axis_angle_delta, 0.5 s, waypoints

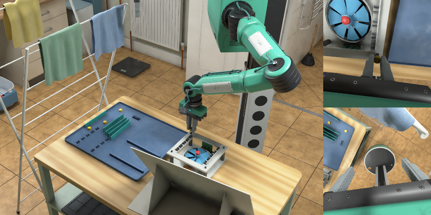R 499 -39 1297, 0 0 -100, 0 -100 0, 110. L 287 443 961, 0 0 -100, 72 -69 0, 15. Base. Camera 503 1781 2018, -5 -82 -58, -100 6 1

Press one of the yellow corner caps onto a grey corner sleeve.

right position: 0.0 0.0 0.0; rotation: 0.70 -0.71 0.01 0.1
left position: 0.0 -0.1 -0.6; rotation: -0.65 0.76 0.02 0.2; gripper: 0.8
base: 0.0 0.0 0.0
